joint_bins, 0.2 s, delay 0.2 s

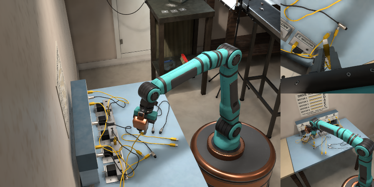R joints -18 6 89 2 72 -35, 732 223 161, 21 10 -97, -78 61 -11, 14. Base. Camera 1071 1380 1283, -22 -77 -59, -95 31 -4

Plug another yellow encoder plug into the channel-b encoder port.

130 130 126 123 122 81 1 128 128 128
